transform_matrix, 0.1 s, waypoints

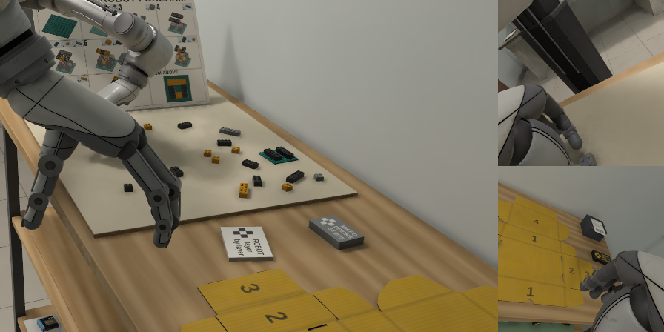R 492 -400 280, 0 0 -100, 100 0 0, 104, tips 9 -10 133, 25 112 135, 7 113 135, -11 113 131. L 326 405 24, -2 -1 -100, 70 71 -2, 13, tips 16 -30 122, 18 -71 123, 7 -47 80, -11 -43 71. Base. Camera 619 -997 598, 2 92 -39, 100 2 8
right matrix: 0.000 1.000 -0.002 0.492 1.000 0.000 -0.002 -0.400 -0.002 -0.002 -1.000 0.280; gripper: 0.104; thumb: 0.009 -0.010 0.133; index: 0.025 0.112 0.135; middle: 0.007 0.113 0.135; ring: -0.011 0.113 0.131
left matrix: -0.714 0.700 -0.021 0.326 0.700 0.714 -0.013 0.405 0.006 -0.024 -1.000 0.024; gripper: 0.013; thumb: 0.016 -0.030 0.122; index: 0.018 -0.071 0.123; middle: 0.007 -0.047 0.080; ring: -0.011 -0.043 0.071
base: 0.000 0.000 0.000

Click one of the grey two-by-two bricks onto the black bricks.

right matrix: -0.001 1.000 -0.001 0.492 1.000 0.001 -0.002 -0.399 -0.002 -0.001 -1.000 0.280
left matrix: -0.714 0.699 -0.020 0.325 0.700 0.714 -0.012 0.405 0.006 -0.023 -1.000 0.019; gripper: 0.008; thumb: 0.017 -0.034 0.122; index: 0.019 -0.067 0.123
